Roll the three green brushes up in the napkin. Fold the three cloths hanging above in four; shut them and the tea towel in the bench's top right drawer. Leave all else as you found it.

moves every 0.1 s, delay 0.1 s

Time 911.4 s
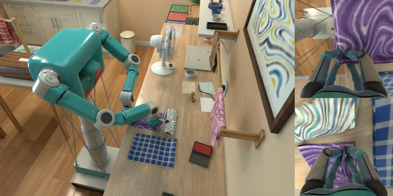C543 R506768472518598513407521469003t500490622i508500621m500507620r490500622e436700429 L458769486500600500587500549009t500512622i511500623m500489623r490500622e463701557

R499499499t500492501i511500502m500513503r491500501 Lt500505501i506500501m500494501r494500501
R499498498t500495501i507500501m500507502r494500501 L499498498t500503500m500496500
R498497494m500503501 L498498494
R497497491 L497497491i501500500
R496497489 L496497489r499500500
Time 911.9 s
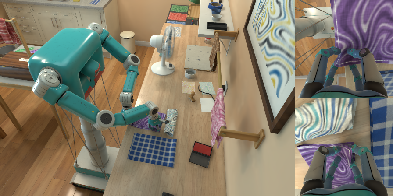C543 R506768471518598513407521469025t500481623i519500623m500519623r481500623e436700427 L458769485500600500587500550024t500519623i519500623m500481623r482500623e463700556

R496497489 L497497489
R497497490 L497497489
R497496490t500497500i503500500m500503500r497500500 L498496489t500503500i503500500m500497500r497500500
R497492493 L498492491
R498487496t500497500i504500500m500503500r496500500 L500488494t500504500i504500500m500496500r496500500
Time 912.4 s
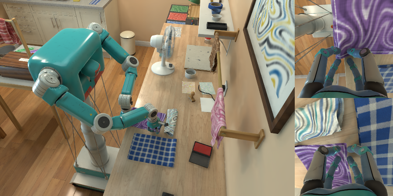C543 R504767465518598513407521469026t500480623i520500623m500520623r480500623e434701422 L457768479500600500587500549026t500520623i520500623m500480623r480500623e461700550

R499485498t500497500i504500500m500504500r496500500 L501486496t500503500i504500500m500496500r496500500
R499486498t500497500i504500500r496500500 L503486498t500504500i504500500m500496500r496500500
R499488500498499502500t500494500i506500500m500506500r494500500 L510487507500499500500t500505500i506500500m500494500r494500500
R500490502496498505500 L518488518500498500500
R500492504495497506500i503500500 L523490525500498500500i503500500m500497500
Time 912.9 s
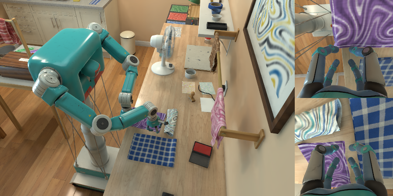C543 R504761463517598512407520468037t500474623i526500623m500525623r474500623e434698419 L459762478500600500587500550038t500526623i526500623m500474623r474500623e463697550

R500493503495497506500 L524491526500498500500
R499492502495497506500 L523490524500498500500
R499492502495497506500 L522490523500498500500
R499493503496498506500 L524491522500497500500
R500494503496498505500 L527493521
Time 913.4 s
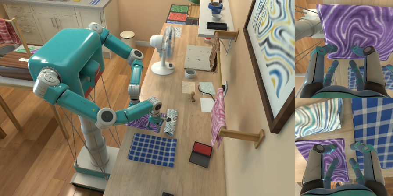C543 R504758465505600504408506462044t500471623i528500623m500529623r471500623e440693426 L472757491500600500585500553043t500528623i528500623m500471623r471500623e469694563

R500495504497499503500 L530495517500499500500
R499496504 L533497513
R499498505500502500500 L535500511
R500499505 L537501509
R501500506500502500500 L537501508
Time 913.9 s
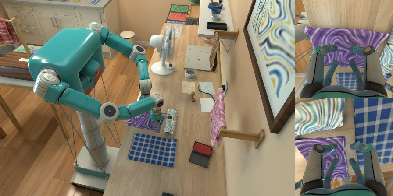C543 R504756466500600500408500461044t500471623i529500623m500529623r471500623e442691431 L489756499500600500583500555043t500528623i528500623m500471623r471500623e473690569

R500500506500502500500 L538501508
R500499506500502500500 L538501508
R500499505 L535501507
L520500505
R499499501 L507499502
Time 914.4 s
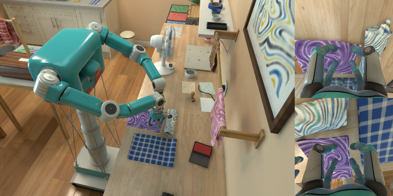C543 R505757469500600500407500464044t500471623i529500623m500529623r471500623e443691434 L509757504500600500583500555043t500528623i528500623m500471623r471500623e473687564

hold
hold
hold
hold
R500506499502502499500t500501500i499500500m500499500r501500500 L501506497498502500500t500499499i498500499m500502499r503500499
R502513498504503499500 L504513493496505501500t500494498i491500497m500508497r510500497
